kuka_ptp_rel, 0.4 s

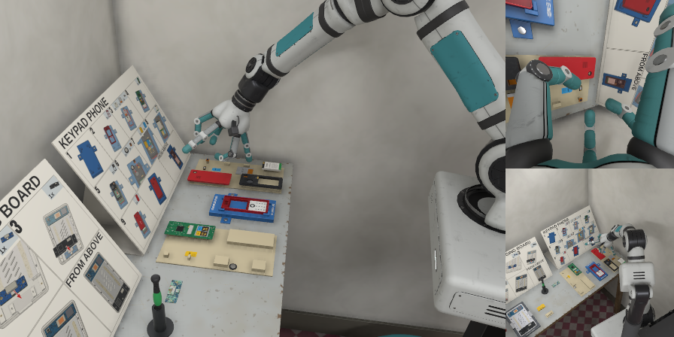R joints 24 39 94 45 32 -22, 705 -183 846, 47 20 -86, 73 -63 26, 50, tips 0 -33 134, 113 -37 129, 20 26 134, -19 27 134, -113 -36 129. Torso joints 598. Camera 332 740 1439, 22 -81 -55, -95 -29 5

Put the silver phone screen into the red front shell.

PTP_REL {A1 0.79, A2 3.30, A3 -1.93, A4 6.44, A5 -0.71, A6 4.31}
GRIP(50.9)
